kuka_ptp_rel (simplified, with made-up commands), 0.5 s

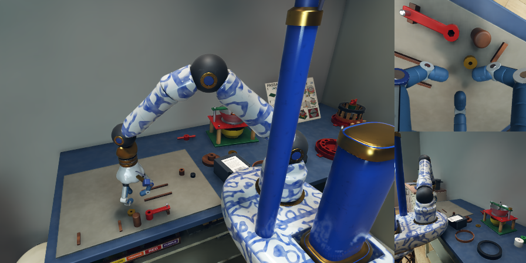R joints -74 41 -12 94 11 46 -27, 270 455 80, 0 -1 -100, 9 100 -1, 37, tips 0 -27 132, 23 13 132, -23 13 132. Torso joints 591. Base. Camera -415 500 686, 82 -34 -47, -39 -92 0

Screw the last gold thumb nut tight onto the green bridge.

PTP_REL {A1 0.20, A2 3.08, A3 1.82, A4 -2.28, A5 -0.88, A6 -1.04, A7 -2.95}
